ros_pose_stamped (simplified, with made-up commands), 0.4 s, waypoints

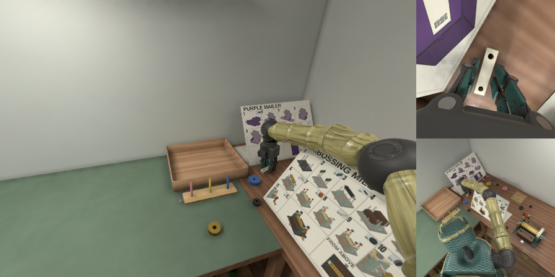R 938 200 22, 16 -6 -99, -41 -91 -1, 35. Base. Camera 126 50 597, 74 48 -47, 55 -84 0
pose: {position: {x: 0.9384, y: 0.2004, z: 0.0220}, orientation: {x: 0.975, y: -0.206, z: 0.085, w: 0.015}}
gripper: {position: 0.0350}
base: {forward: 0.0000, left: 0.0000, turn_left: 0.000}

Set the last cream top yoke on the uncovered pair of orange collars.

pose: {position: {x: 0.9382, y: 0.2008, z: 0.0208}, orientation: {x: 0.975, y: -0.206, z: 0.085, w: 0.016}}
gripper: {position: 0.0126}
base: {forward: 0.0003, left: 0.0000, turn_left: 0.000}
